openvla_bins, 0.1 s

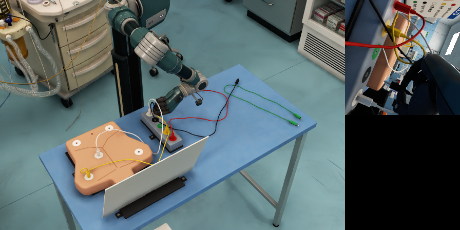R -83 -30 1803, -92 16 35, -15 69 -71, 0, tips 18 36 106, 18 57 109, 6 45 63, -10 44 56, -22 41 50. Base. Camera 1340, -1 -72 -69

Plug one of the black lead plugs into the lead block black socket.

128 130 130 128 127 129 0 128 128 128 128 128 128 128 128 128 128 128 128 128 128 128 128 128 128
